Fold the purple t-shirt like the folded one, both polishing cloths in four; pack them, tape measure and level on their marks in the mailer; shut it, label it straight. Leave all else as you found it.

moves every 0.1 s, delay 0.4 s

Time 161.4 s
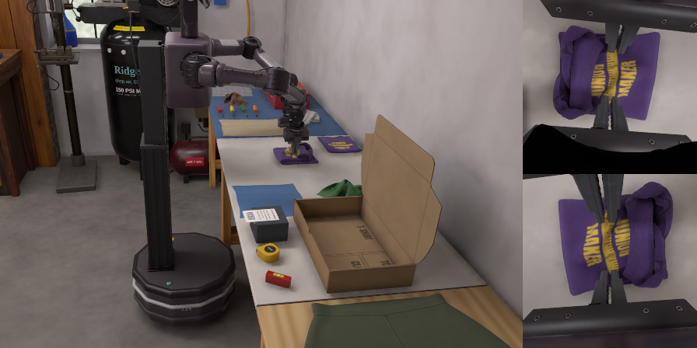C525 R550711756501598521598495517004e520607682 L546707778509598480402505482004e492607839

R499505498 L498507503
R500504497 L498506504
R500503497 L498505505
R500503497 L498505505e502501498
R500503497 L498504504
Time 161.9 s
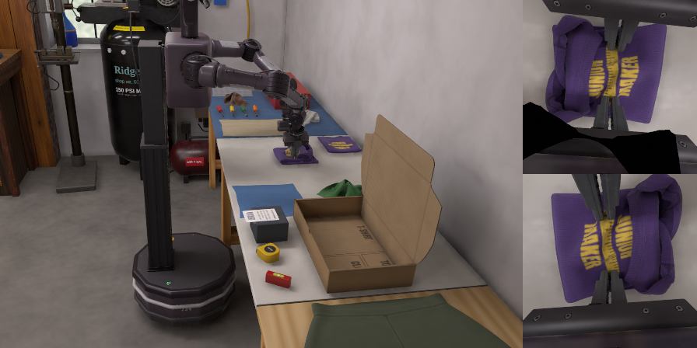C525 R549715756501598521598495517004e520610683 L546712779509598480402505482004e492610839

R500502497 L499502503
R499501497 L499502502
hold
hold
L499499500
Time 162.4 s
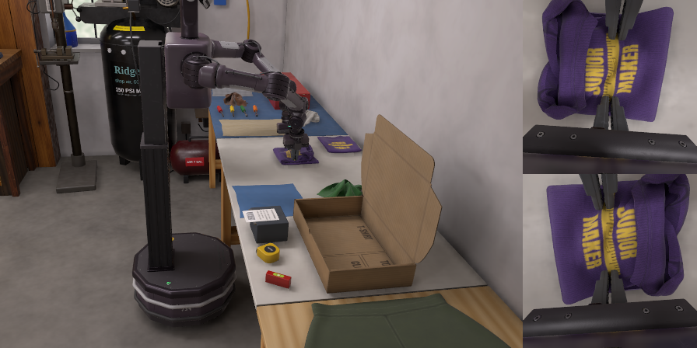C525 R550718755501598521598495517004e520611682 L545715782509598480402505482004e491610840

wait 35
R499501499 L499500500
L499502500
R499502499 L499503500
R499503498 L499504500
R499503498 L499504500
R499503498 L499503500
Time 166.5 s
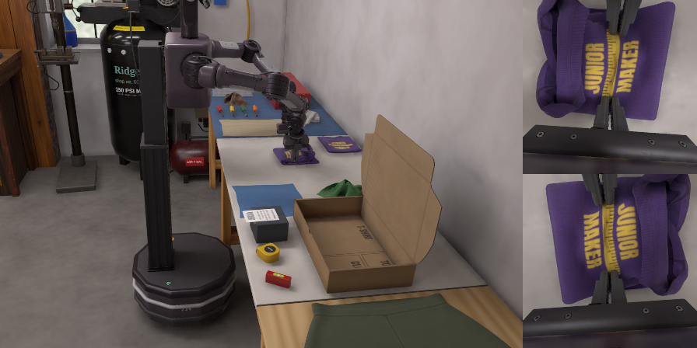C525 R550718754501598521598495517004e519611682 L545716782509598480402505482004e491610840

hold
hold
hold
R502503499500500500511 L501501501500500500511
R504503499500500500521 L504501502500500500522
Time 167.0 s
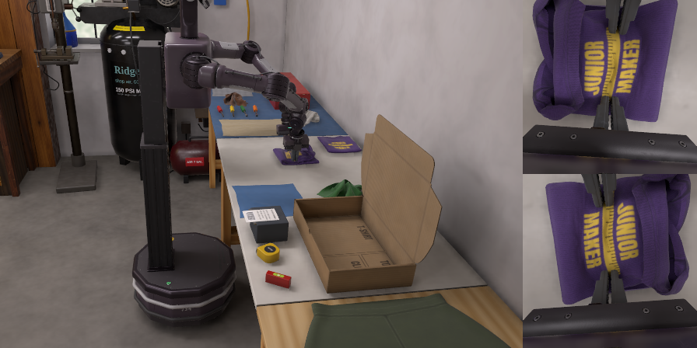C525 R550718754501598522598495517004e519611682 L545718782509598480402505482004e491611839

R505502500e501498509 L505501502
R505502501499500500532e500499509 L505501501501500500532
R505502500 L505501502
R503502500500500500517 L505500502500500500529
R503502500 L504500501
R503502500500500500511 L503501501500500500511
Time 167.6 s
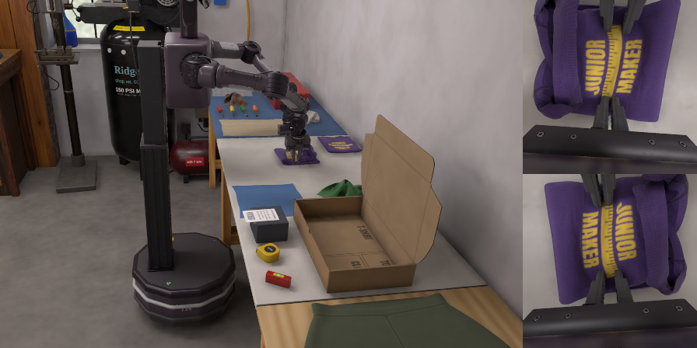C525 R553718755502598522599495516030e520611684 L548718783509598480402505482018e492611838

R505502501 L504501501
R504502501499500500511 L505501501501500500511
R505502501 L506500501
R504502501500500500511 L504501501500500500511
R505501500 L505500501
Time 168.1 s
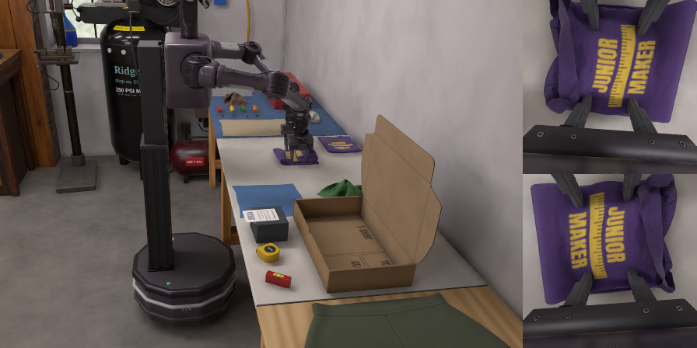C525 R556718755501598522599495516057e520611686 L551717783509598480402505482057e493612837

R504502501500499499511 L504500501500500500511
R506501501 L505500501
R504501501500500500511 L505501501500500500510
R505501501 L505500501
R504502501500500499511 L505500501500500500511
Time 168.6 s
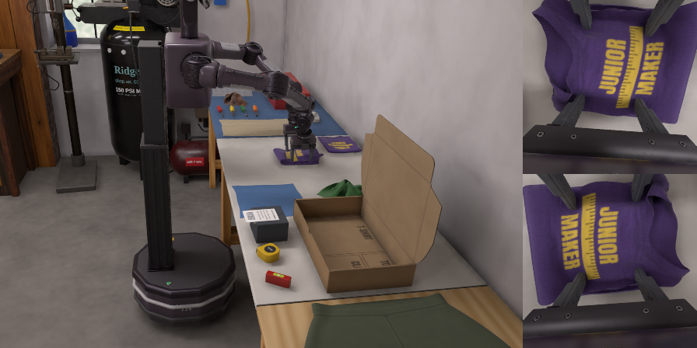C525 R559718756501598521599495516088e520611688 L554717784509598480402505481089e494612834

R506501501 L505500501
R504501501 L504501501
hold
hold
R500501500 L500500500
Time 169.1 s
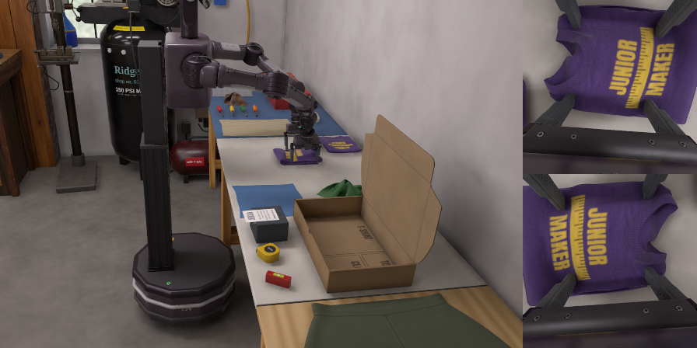C525 R562717756501598521599496516110e520612691 L557717784508598480402505481110e495612832

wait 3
R499500500 L499499500
R499496500 L499496500
R499492500 L499491500
R499487500 L499486500
R499483499500500499490 L498483500501500499491
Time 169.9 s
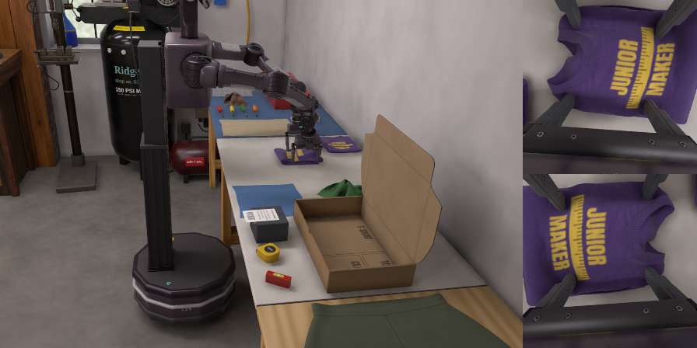C525 R563717756501598521599496516110e520612691 L558717785508598480402504481110e495612831

R494482495498500500490 L493482501502500500500
R489483491496500500483 L486484502503500502483e500487502
R483483486496500500500e501484491 L479484503504500502500
R477483481496499500485 L471483504505501502492
R471483476495500500500 L465483504504500502500
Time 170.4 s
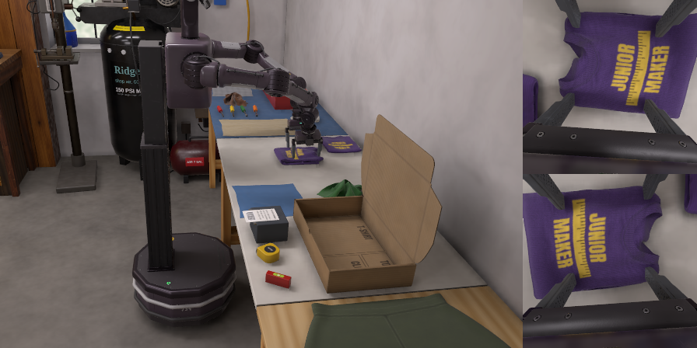C525 R562711755502598520599495516110e520608688 L557710785509598481402505481105e494608834

R468483474495500500489 L460484504504500503492
R468483474495500501500 L459484505504500503500
R468485474495500501492 L460486505504500502492
R470488476495500500500 L464488505504500502500
R475489479495500500491e496489488 L469489504504501503491
